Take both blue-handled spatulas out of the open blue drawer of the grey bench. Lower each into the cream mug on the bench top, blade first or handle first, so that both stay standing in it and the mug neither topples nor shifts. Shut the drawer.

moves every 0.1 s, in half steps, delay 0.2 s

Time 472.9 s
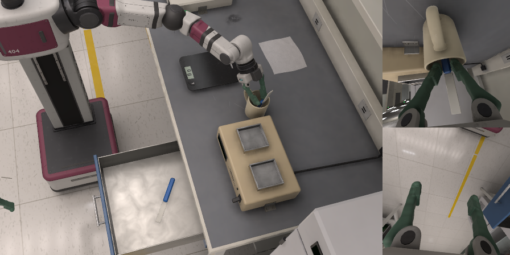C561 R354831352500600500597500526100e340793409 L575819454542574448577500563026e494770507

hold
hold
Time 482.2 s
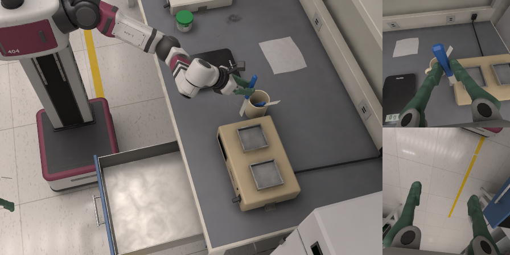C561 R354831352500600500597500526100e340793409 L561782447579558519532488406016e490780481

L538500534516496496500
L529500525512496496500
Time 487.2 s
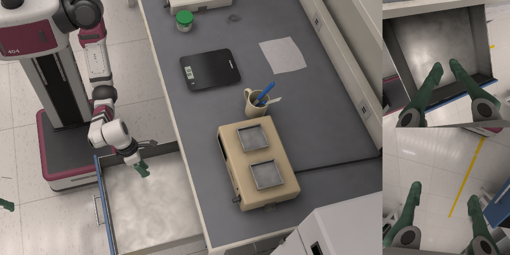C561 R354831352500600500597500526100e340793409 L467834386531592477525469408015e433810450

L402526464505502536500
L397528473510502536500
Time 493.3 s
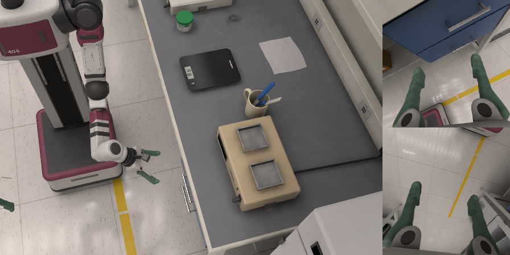C561 R354831352500600500597500526100e340793409 L481868408572569500500500400100e426819464

hold
hold
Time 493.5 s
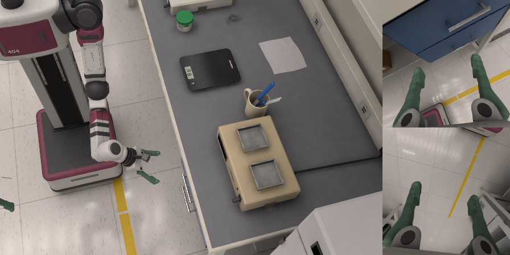C561 R354831352500600500597500526100e340793409 L481868408572569500500500400100e426819464

hold
hold
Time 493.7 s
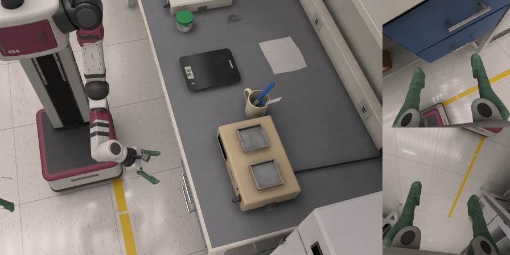C561 R354831352500600500597500526100e340793409 L481868408572569500500500400100e426819464

hold
hold
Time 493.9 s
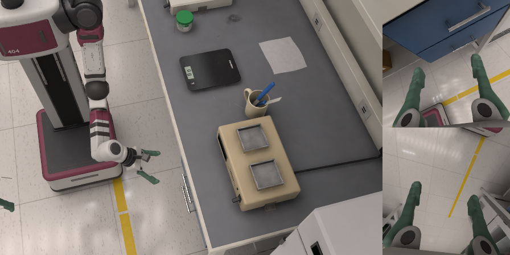C561 R354831352500600500597500526100e340793409 L481868408572569500500500400100e426819464

done
